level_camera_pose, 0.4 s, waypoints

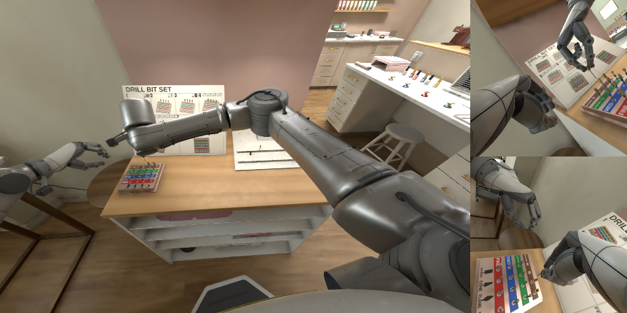R -359 417 435, -5 100 4, -76 -6 64, 0, tips 17 42 134, 17 60 136, 7 47 74, -11 44 66. L -516 443 423, 21 82 53, -30 57 -76, 15, tips 16 -35 134, 24 -66 136, 6 -66 135, -11 -67 131. Base. Head -14 45. Camera 519, 0 71 70, 100 0 0
R410604359495600504424494564000t500500500i500500500m500500500r500500500 L371611356521582553470557424015t500500500i500500500m500500500r500500500 B500500500 E500500

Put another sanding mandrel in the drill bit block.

R405611358495600505425493566000t499505498i501496499r500500501 L371611356521582553470557424014t500501501m500500501r500499500 E501500
